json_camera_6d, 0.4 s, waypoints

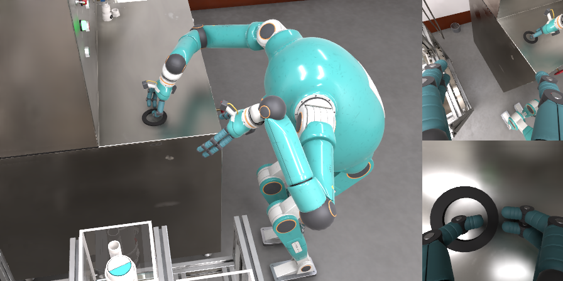R -222 -114 2072, -42 66 62, -26 -75 61, 24, tips 0 -21 130, 12 20 130, -12 20 131. L 8 -21 1598, -65 26 72, 38 -70 60, 126, tips 0 75 145, 12 -74 147, -12 -74 147. Camera 1349, -1 -72 -69
{"right": {"position": [-0.222, -0.114, 2.072], "rotation": [-0.869, -0.092, -0.487, -0.264, -0.746, 0.612], "gripper": 0.024, "thumb": [0.000, -0.021, 0.130], "index": [0.012, 0.020, 0.130], "middle": [-0.012, 0.020, 0.131]}, "left": {"position": [0.008, -0.021, 1.598], "rotation": [-0.659, -0.663, -0.355, 0.382, -0.702, 0.601], "gripper": 0.126, "thumb": [0.000, 0.075, 0.145], "index": [0.012, -0.074, 0.147], "middle": [-0.012, -0.074, 0.147]}}

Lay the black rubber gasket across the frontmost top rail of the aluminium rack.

{"right": {"position": [-0.222, -0.124, 2.064], "rotation": [-0.869, -0.092, -0.487, -0.264, -0.746, 0.612], "gripper": 0.031, "thumb": [0.000, -0.025, 0.130], "index": [0.012, 0.024, 0.130], "middle": [-0.012, 0.024, 0.131]}, "left": {"position": [0.006, -0.021, 1.604], "rotation": [-0.670, -0.656, -0.347, 0.396, -0.712, 0.580], "gripper": 0.113, "thumb": [0.000, 0.063, 0.145], "index": [0.012, -0.062, 0.147], "middle": [-0.012, -0.062, 0.147]}}
